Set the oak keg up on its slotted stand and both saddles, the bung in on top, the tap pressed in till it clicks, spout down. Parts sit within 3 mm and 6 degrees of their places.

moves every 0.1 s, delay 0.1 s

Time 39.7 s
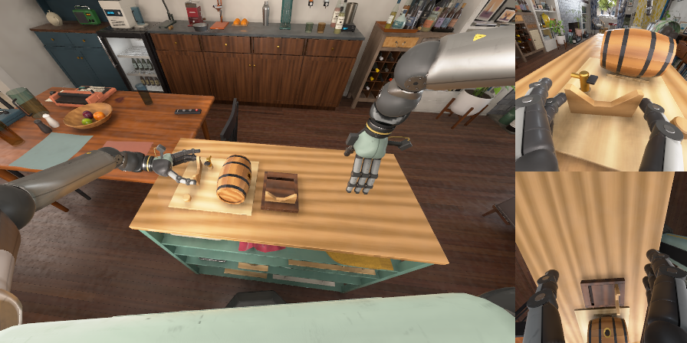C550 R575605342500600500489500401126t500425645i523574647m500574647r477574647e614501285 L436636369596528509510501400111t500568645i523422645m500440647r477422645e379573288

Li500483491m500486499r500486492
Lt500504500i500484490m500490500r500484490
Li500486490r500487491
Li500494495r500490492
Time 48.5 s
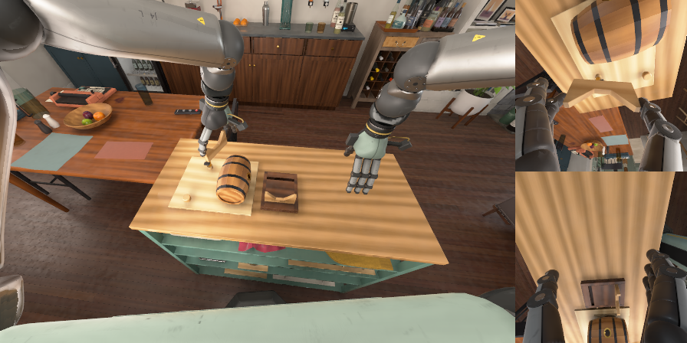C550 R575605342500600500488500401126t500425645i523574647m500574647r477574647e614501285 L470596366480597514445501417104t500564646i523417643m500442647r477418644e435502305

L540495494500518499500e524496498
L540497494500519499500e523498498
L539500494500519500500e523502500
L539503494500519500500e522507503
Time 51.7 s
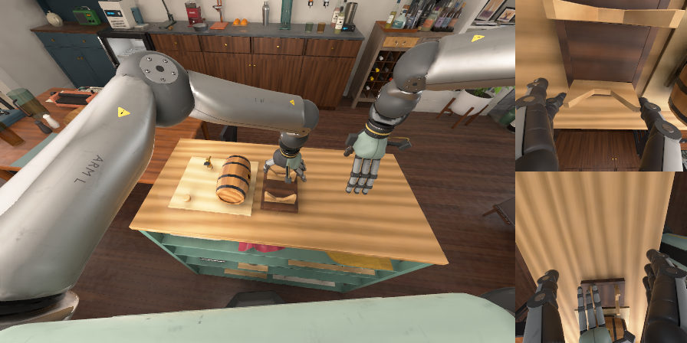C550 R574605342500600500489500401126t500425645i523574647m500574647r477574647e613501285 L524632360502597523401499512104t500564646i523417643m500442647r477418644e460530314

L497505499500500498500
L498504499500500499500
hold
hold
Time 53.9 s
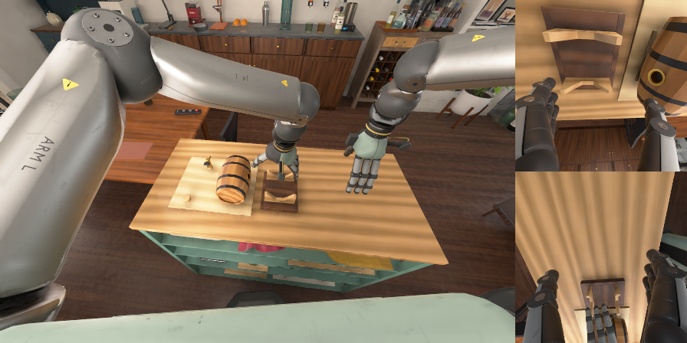C550 R574605342500600500488500401126t500425645i523574647m500574647r477574647e613501286 L513615352492596526402488513126t500576645i523426646m500426647r477426647e454514310

L457484481501499511500e494472487
L455491484501500512500e494480490
L455502488501500512500e498487493
L462512494501499509500e504493495
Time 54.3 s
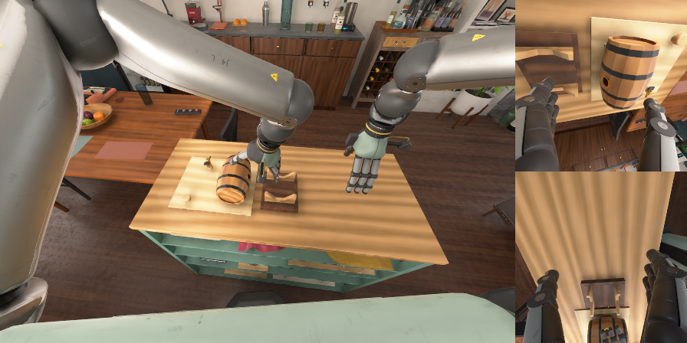C550 R574605342500600500489500401126t500425645i523574647m500574647r477574647e613501286 L494610345476593528405472512126t500576645i523426646m500426647r477426647e451504306

L476518501501500506500e506503501
L489517504e505510505
L496509502
hold
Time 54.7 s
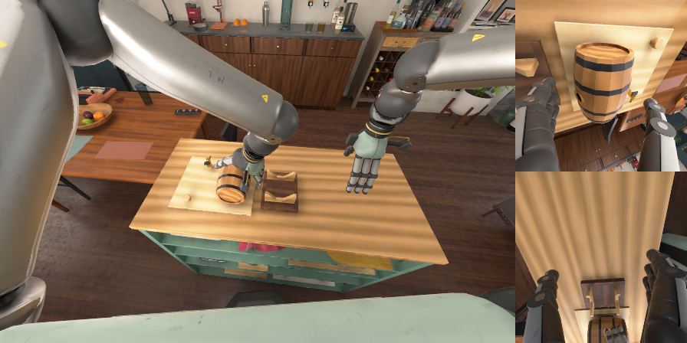C550 R574605342500600500489500401126t500425645i523574647m500574647r477574647e613501285 L485617346469591529407465512126t500576645i523426646m500426647r477426647e452505306

hold
hold
L499499499
hold
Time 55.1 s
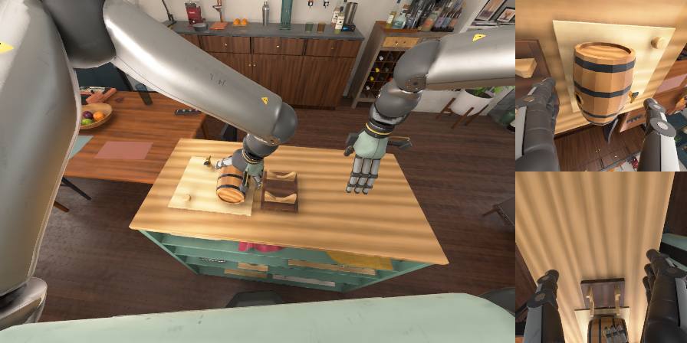C550 R574605342500600500488500401126t500425645i523574647m500574647r477574647e613501285 L485617346469591529407465512126t500576645i523426646m500426647r477426647e452505306

hold
hold
L495511503500499501500
L491522507
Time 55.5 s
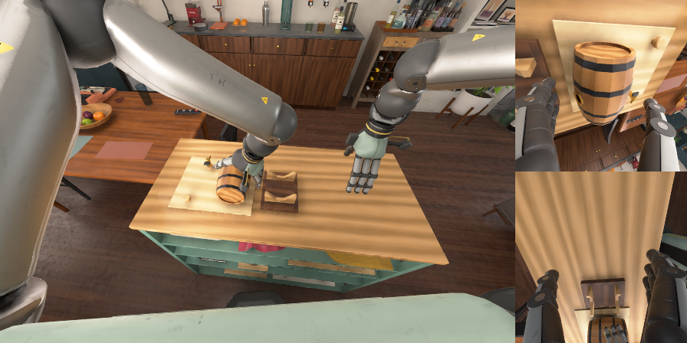C550 R574605342500600500488500401126t500425645i523574647m500574647r477574647e613501285 L485617346469591529407464512126t500576645i523426646m500426647r477426647e453507307

L490527509
L490526509501500500500
L490523507
L492517504
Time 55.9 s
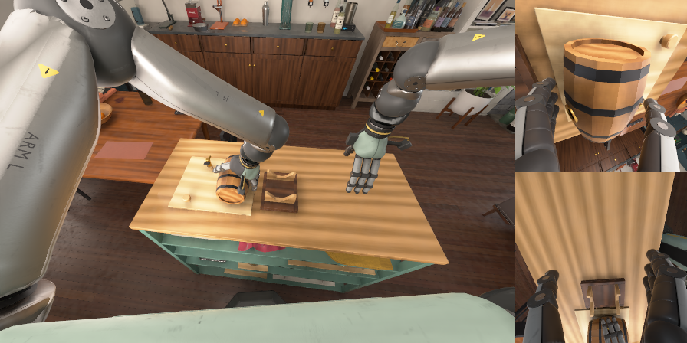C550 R574605342500600500489500401126t500425645i523574647m500574647r477574647e613501285 L481629350468590529408463511126t500576645i523426646m500426647r477426647e453515311

L495509502e495515507
L498502500e494510505
Le497506503
hold
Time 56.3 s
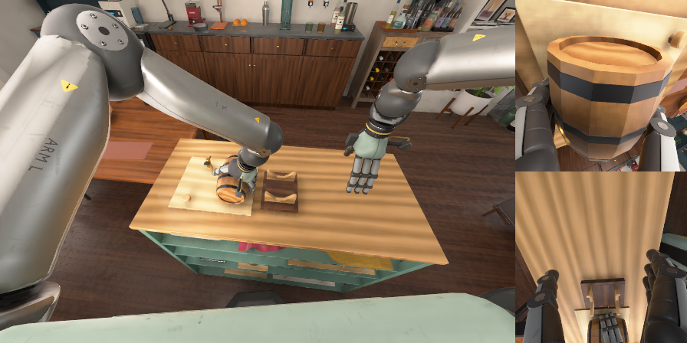C550 R574605342500600500489500401126t500425645i523574647m500574647r477574647e613501285 L480633352468590529408463511126t500576645i523426646m500426647r477426647e451519313

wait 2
Li500504500m500504500r500504500
Li500507500m500507500r500507500
Li500510500m500510500r500510500
Li500510500m500510500r500510500
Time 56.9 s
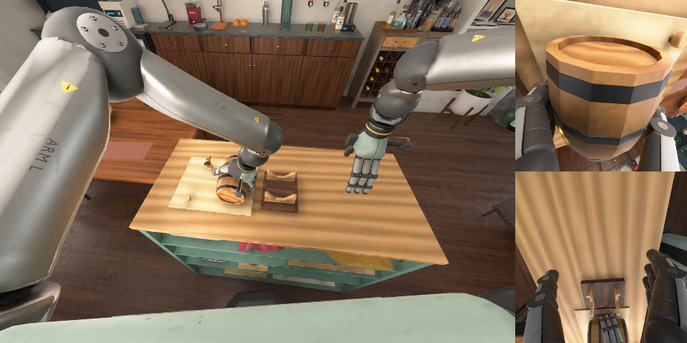C550 R574605342500600500488500401126t500425645i523574647m500574647r477574647e613501285 L480633352468590529408463511126t500576645i523431647m500432647r477431647e451519313

Lt500495502i500499500m500499500r500499500
Lt500484505i500502502m500503502r500502502
Lt500470507i500508503m500509503r500508503
Lt500464507i500516504m500516504r500515504
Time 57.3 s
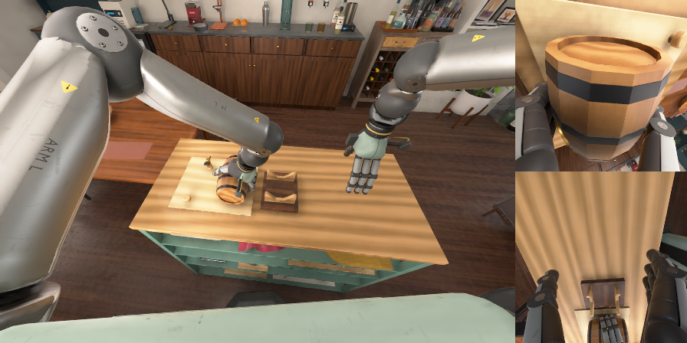C550 R574605342500600500488500401126t500425645i523574647m500574647r477574647e613501285 L480633352467590529408463510120t500572646i523435647m500434647r477435648e451519313

Lt500468505m500517503r500515503
Lt500468503i500518503m500520503r500518503
Lt500469503i500519503
Lt500470503m500521503
Lr500518502
L500499498
L500495498
L500485499
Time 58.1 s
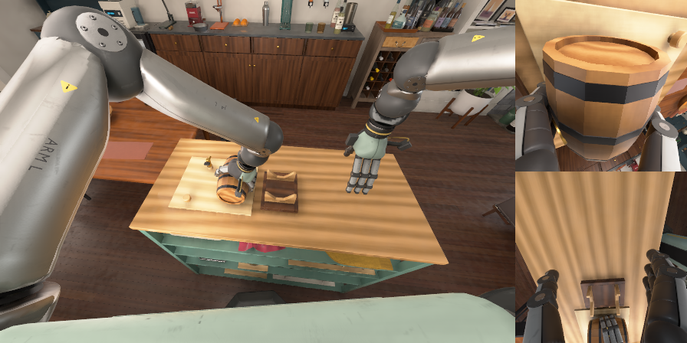C550 R575605342500600500488500401126t500425645i523574647m500574647r477574647e613501285 L480632351468590529408463511113t500566647i523436648m500435647r477436648e450518313

L499471499
L499470499
L499481498
hold
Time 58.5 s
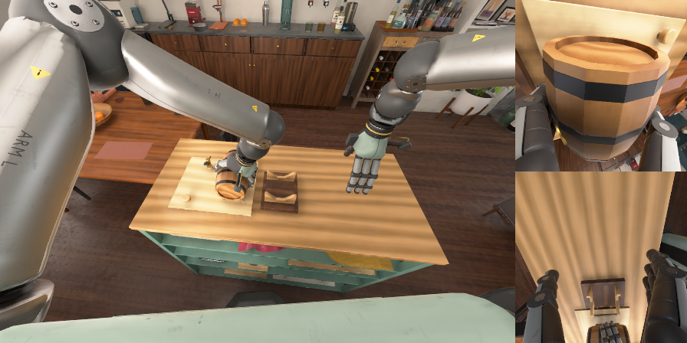C550 R574605341500600500489500401126t500425645i523574647m500574647r477574647e614501285 L480623351468590529407464511113t500566647i523436648m500435647r477436648e448512310

hold
hold
hold
hold
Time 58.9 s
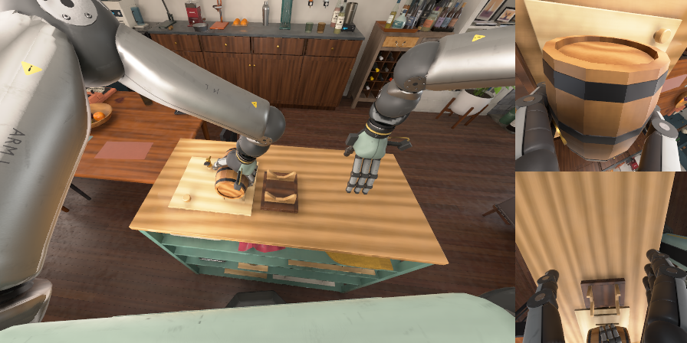C550 R574605341500600500489500401126t500425645i523574647m500574647r477574647e613501285 L480623351468590529408463511113t500566647i523436648m500435647r477436648e448512310

hold
L506490498499500492500
L514483497498500485500
L518482497498500481500
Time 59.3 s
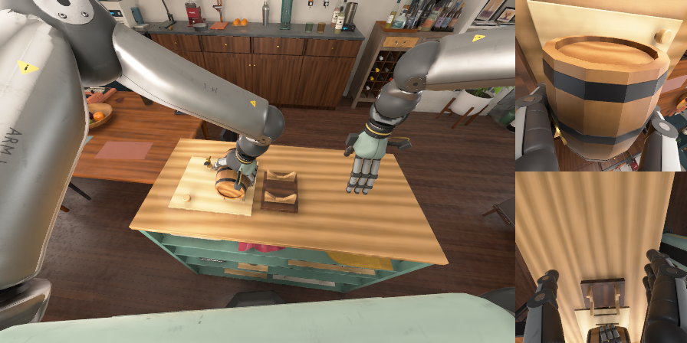C550 R574605341500600500488500401126t500425645i523574647m500574647r477574647e613501285 L482621351474593528405471511113t500566647i523436648m500435647r477436648e441511310

L520486496498500481500e467497497
L522488497498500481500e470502498
L524489497498500481500e470506499
L525490496498500480500e470510500
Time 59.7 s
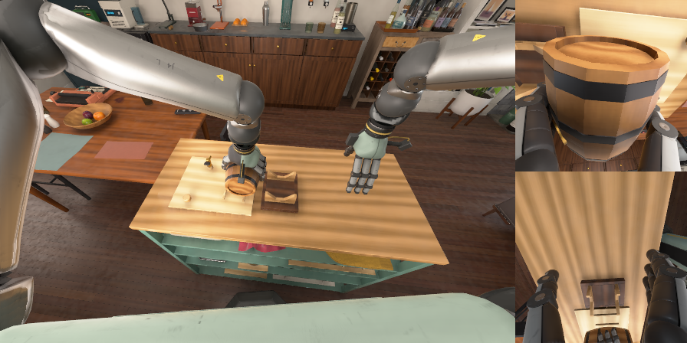C550 R575605341500600500489500401126t500425645i523574647m500574647r477574647e614501285 L491616350497597526401494511113t500566647i523436648m500435647r477436648e432510309

L524492496498500480500e472514501
L523493496498500480500e473517501
L523494496498501481500e475519501
L524495496498501481500e478522502
